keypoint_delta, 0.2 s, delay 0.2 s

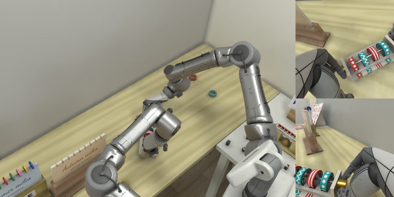R 94 1268 1073, -12 81 -57, -99 -9 8, 8, tips 16 33 134, 17 65 135, 7 49 68, -11 46 60. L 131 1239 896, 41 90 16, 91 -41 -1, 22, tips 14 -25 134, 16 -80 136, 7 -47 80, -11 -44 71. Base. Camera 1321, 5 72 69, 100 -7 0

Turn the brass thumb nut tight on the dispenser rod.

R500500500491499500507500499t499540481i509455472m500500500r500499501 L492518500497501499505497499t500501500i500503500m500500500r500500500 B500500500
